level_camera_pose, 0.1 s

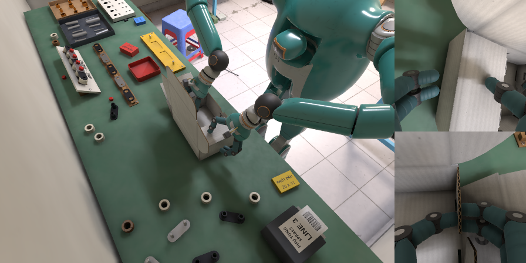R -58 711 617, -55 81 -20, -45 -8 89, 0, tips 0 -9 129, 12 6 131, -12 5 131. L 66 679 435, -53 85 7, -54 -40 74, 60, tips 0 42 141, 12 -34 134, -12 -35 135. Base. Camera 751, 0 82 57, 100 1 0
R486678404445581480455492589000t500500500i500500500m500500500 L516670359447585507446460574060t500500500i500500500m500500500 B500500500

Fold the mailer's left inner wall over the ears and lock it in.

R486679404446582481455491589000t500518484i500487494m500485489 L514672359439578514456452576051t500495494i500505497m500505496
